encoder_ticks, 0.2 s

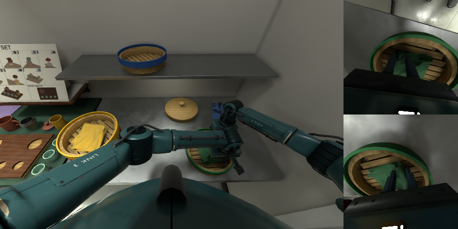R joints 50 40 -65 79 -107 86 32, 463 -233 45, -18 12 -98, 2 -99 -13, 26. L joints 59 -22 -95 57 55 -71 86, 374 -227 48, 14 -15 -98, -1 99 -16, 26. Torso joints 481. Base. Head 0 46. Camera 110 0 610, 70 0 -72, 0 -100 0
2618,2499,1303,2946,831,3024,2409,26,2720,1797,965,2694,2672,1242,3024,26,481,0,0,2048,2047,2570

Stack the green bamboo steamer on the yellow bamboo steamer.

2618,2499,1303,2944,831,3024,2407,26,2725,1797,956,2693,2680,1248,3027,26,482,0,0,2048,2049,2569
